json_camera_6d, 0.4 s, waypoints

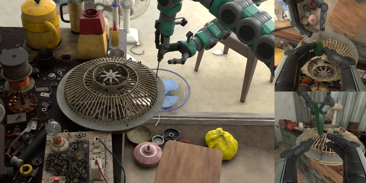R 123 -139 1656, -77 40 -49, -63 -60 49, 30, tips 0 -24 145, 12 23 147, -12 23 147. L 96 -173 1578, -10 68 73, 22 73 -65, 11, tips 0 14 145, 12 -15 146, -12 -13 146. Camera 1163, 3 -74 -67
{"right": {"position": [0.123, -0.139, 1.656], "rotation": [0.099, -0.690, -0.717, -0.630, -0.601, 0.492], "gripper": 0.030, "thumb": [0.000, -0.024, 0.145], "index": [0.012, 0.023, 0.147], "middle": [-0.012, 0.023, 0.147]}, "left": {"position": [0.096, -0.173, 1.578], "rotation": [0.971, -0.094, 0.220, 0.218, 0.726, -0.652], "gripper": 0.011, "thumb": [0.000, 0.014, 0.145], "index": [0.012, -0.015, 0.146], "middle": [-0.012, -0.013, 0.146]}}

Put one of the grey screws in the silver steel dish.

{"right": {"position": [0.123, -0.139, 1.656], "rotation": [0.098, -0.691, -0.717, -0.630, -0.600, 0.492], "gripper": 0.031, "thumb": [0.000, -0.024, 0.145], "index": [0.012, 0.023, 0.147], "middle": [-0.012, 0.023, 0.147]}, "left": {"position": [0.098, -0.174, 1.581], "rotation": [0.429, -0.613, 0.664, 0.897, 0.374, -0.235], "gripper": 0.000, "thumb": [0.000, -0.011, 0.132], "index": [0.012, 0.007, 0.136], "middle": [-0.012, 0.005, 0.138]}}
